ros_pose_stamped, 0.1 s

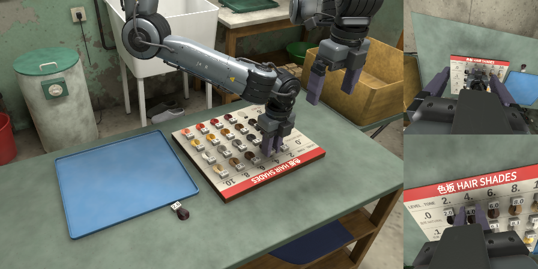R 285 13 849, 0 0 -100, 7 -100 0, 23. L 388 62 1082, 0 0 -100, 0 -100 0, 94. Base. Camera 821 -481 1461, -70 35 -62, 45 89 1
right_pose: {position: {x: 0.2849, y: 0.0134, z: 0.8494}, orientation: {x: 0.999, y: 0.036, z: 0.002, w: 0.001}}
right_gripper: {position: 0.0231}
left_pose: {position: {x: 0.3884, y: 0.0623, z: 1.0818}, orientation: {x: -1.000, y: 0.000, z: 0.000, w: 0.000}}
left_gripper: {position: 0.0940}
base: {forward: 0.0000, left: 0.0000, turn_left: 0.000}

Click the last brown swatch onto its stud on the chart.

right_pose: {position: {x: 0.2849, y: 0.0134, z: 0.8434}, orientation: {x: 0.999, y: 0.036, z: 0.002, w: 0.001}}
right_gripper: {position: 0.0000}
left_pose: {position: {x: 0.3883, y: 0.0625, z: 1.0818}, orientation: {x: -1.000, y: 0.000, z: 0.000, w: 0.000}}
base: {forward: -0.0001, left: 0.0001, turn_left: 0.000}
